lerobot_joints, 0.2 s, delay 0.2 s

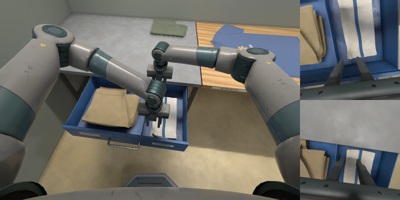R joints 76 17 -94 80 -102 79 -107, 655 -52 762, 1 0 -100, -14 -99 0, 44. L joints 86 10 -116 115 74 -68 101, 430 -18 756, 0 0 -100, -14 -99 0, 44. Torso joints 679. Base. Head 0 54. Camera 129 0 1394, 58 0 -82, 0 -100 0
{"right_j1.pos": 76.1, "right_j2.pos": 17.2, "right_j3.pos": -94.3, "right_j4.pos": 79.8, "right_j5.pos": -102.4, "right_j6.pos": 79.3, "right_j7.pos": -107.4, "right_grip.pos": 34, "left_j1.pos": 86.1, "left_j2.pos": 10.1, "left_j3.pos": -115.8, "left_j4.pos": 115.2, "left_j5.pos": 73.8, "left_j6.pos": -67.9, "left_j7.pos": 101.1, "left_grip.pos": 34, "t1.pos": 679.3, "forward.pos": 0.0, "left.pos": 0.0, "turn_left.pos": 0.0, "pan.pos": -0.1, "tilt.pos": 54.5}

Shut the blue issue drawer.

{"right_j1.pos": 80.3, "right_j2.pos": 21.2, "right_j3.pos": -92.5, "right_j4.pos": 87.0, "right_j5.pos": -99.2, "right_j6.pos": 83.5, "right_j7.pos": -105.2, "right_grip.pos": 34, "left_j1.pos": 89.7, "left_j2.pos": 12.1, "left_j3.pos": -114.0, "left_j4.pos": 120.1, "left_j5.pos": 76.7, "left_j6.pos": -69.5, "left_j7.pos": 102.4, "left_grip.pos": 34, "t1.pos": 680.0, "forward.pos": 0.1, "left.pos": 0.0, "turn_left.pos": 0.0, "pan.pos": -0.1, "tilt.pos": 54.4}
